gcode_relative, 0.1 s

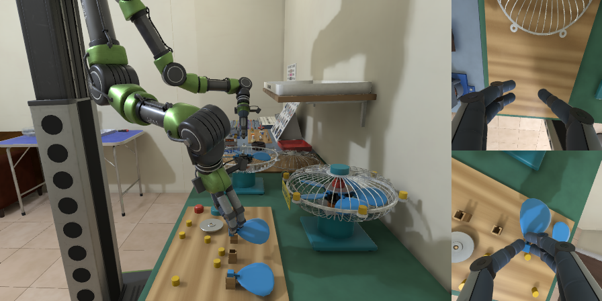R 402 -478 93, 34 -11 -93, 31 -92 22, 2, tips 0 -12 144, 12 6 146, -12 10 147. L 557 265 143, 0 0 -100, -18 -98 0, 36, tips 0 27 146, 12 -26 146, -12 -26 147. Base. Camera 335 -1019 407, 10 96 -25, 99 -11 -3

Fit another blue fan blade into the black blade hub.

T1 G91 G1 X4.6 Y21.5 Z13.4 A0.8 B-0.2 C-2.6 S0.0
T1 M100 (thumb) 0.0 1.8 -0.1
T2 G91 G1 X0.0 Y0.0 Z0.0 A0.0 B0.0 C0.0 S35.4
